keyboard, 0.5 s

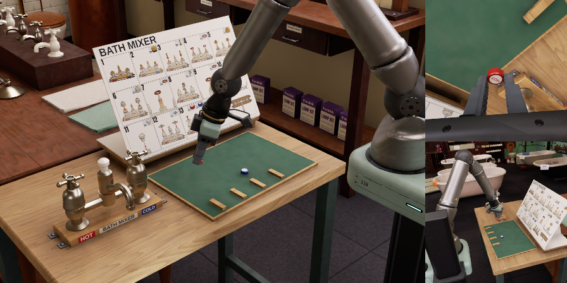R -49 746 1331, -34 94 1, -2 0 -100, 20. Base. Camera 1680, -1 47 89, 100 1 0

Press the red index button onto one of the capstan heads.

> a86 r57 s48 e1 x20
